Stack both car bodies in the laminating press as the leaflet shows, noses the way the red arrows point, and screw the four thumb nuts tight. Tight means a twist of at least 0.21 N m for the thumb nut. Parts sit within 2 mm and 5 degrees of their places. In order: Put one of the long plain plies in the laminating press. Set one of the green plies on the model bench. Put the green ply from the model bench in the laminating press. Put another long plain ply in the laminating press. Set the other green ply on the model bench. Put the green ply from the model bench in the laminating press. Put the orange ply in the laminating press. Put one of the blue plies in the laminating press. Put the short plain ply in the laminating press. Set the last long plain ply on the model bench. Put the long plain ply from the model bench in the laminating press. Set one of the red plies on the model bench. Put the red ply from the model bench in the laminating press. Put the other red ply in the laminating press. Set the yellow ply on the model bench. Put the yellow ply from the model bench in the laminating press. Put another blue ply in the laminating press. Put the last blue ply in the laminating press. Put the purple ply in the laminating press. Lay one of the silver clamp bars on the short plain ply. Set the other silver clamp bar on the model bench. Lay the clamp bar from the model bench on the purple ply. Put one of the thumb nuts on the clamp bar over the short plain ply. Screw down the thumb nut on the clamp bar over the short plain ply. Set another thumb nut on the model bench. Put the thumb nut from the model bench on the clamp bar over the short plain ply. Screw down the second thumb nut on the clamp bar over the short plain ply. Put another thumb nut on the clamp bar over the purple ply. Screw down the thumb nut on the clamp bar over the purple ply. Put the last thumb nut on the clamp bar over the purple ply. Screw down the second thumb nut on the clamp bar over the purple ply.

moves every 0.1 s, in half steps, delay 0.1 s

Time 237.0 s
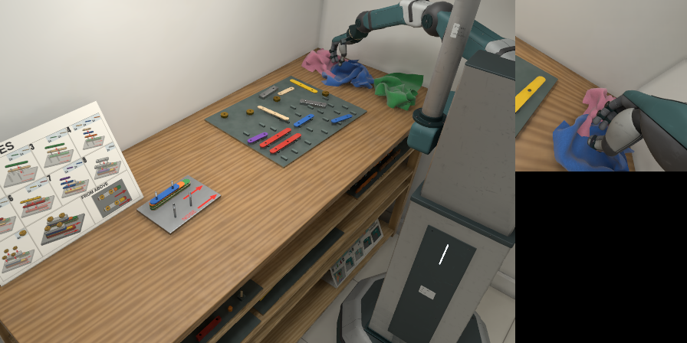C540 R588709677501600503456498590020t515529624i524564626m507564625e636625575

R499498498 B500500537
R498500500 B500500553
R498500499 B500500561
R499500497 B500500562
B500500555
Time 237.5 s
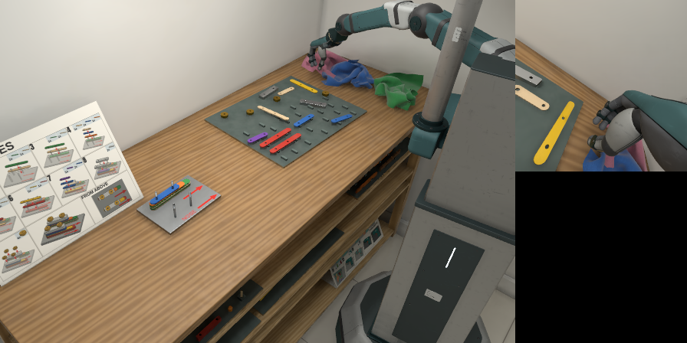C540 R561709664501600503444498583020t515529624i524564626m507564625e624625571

B500500541
R502498501 B500500523
R504498502
R505500503
R502500501
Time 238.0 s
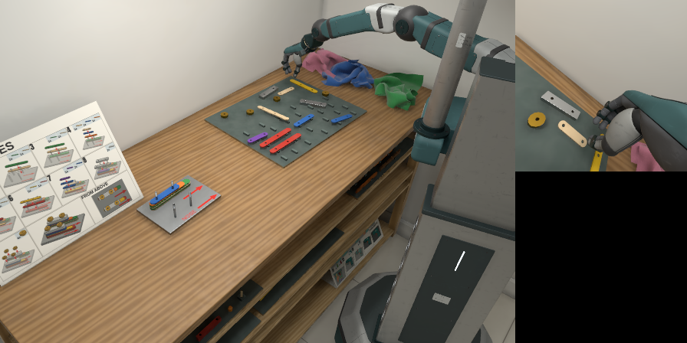C540 R540709650500600503434498575020t515529624i524564626m507564625e614625565

hold
hold
hold
R492520498
R485542494500498500500
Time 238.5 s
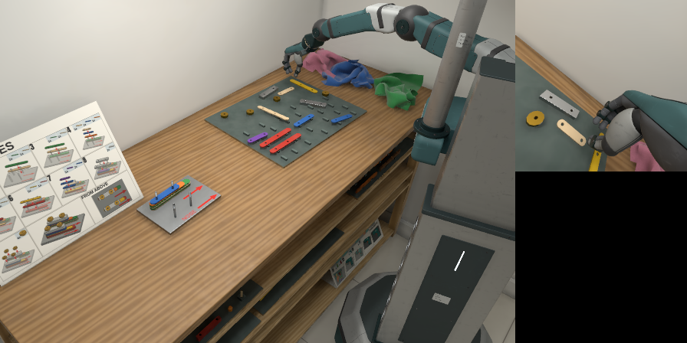C540 R540710650500600503434498575020t515529624i524564626m507564625e614626566

R482560495
R484560496
R490554497
R496540498502500501500
R500522500
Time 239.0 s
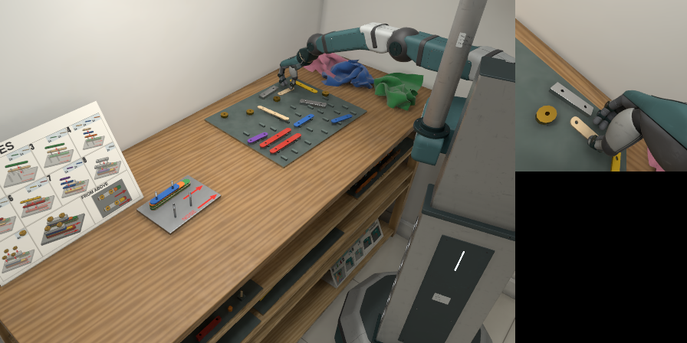C540 R537724649500600503433498575020t515529624i524564626m507564625e612643565

R500508500
hold
hold
hold
R500502500
R500504500
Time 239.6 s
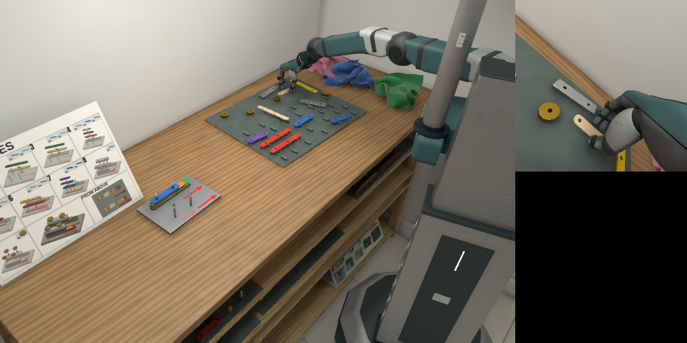C540 R536725649500600504433497574020t515529624i524564626m507564625e612644565

R500506500
R500506500
R500506500
R501506498
hold
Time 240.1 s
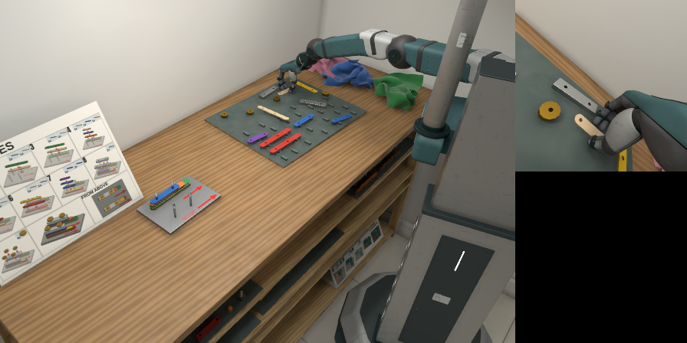C540 R536726649500600504433497574020t515529624i524564626m507564625e613646565

R500500500500500500500
hold
Rt500500501
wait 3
Rt500507500i500494500m500495500
hold
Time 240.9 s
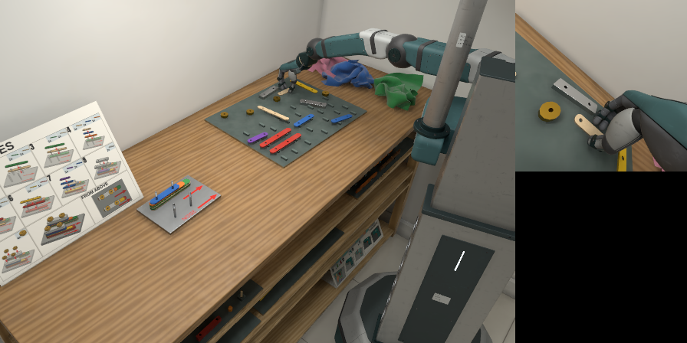C540 R536726649500600503433497574020t515530625i524564626m507564625e612646565

Rt500508500i500494500m500494500
Rt500503499i500498500m500499500
R501506498t501507498i499497499m499497499
R501508498t501512496i499494498m499494497
Rt501511497
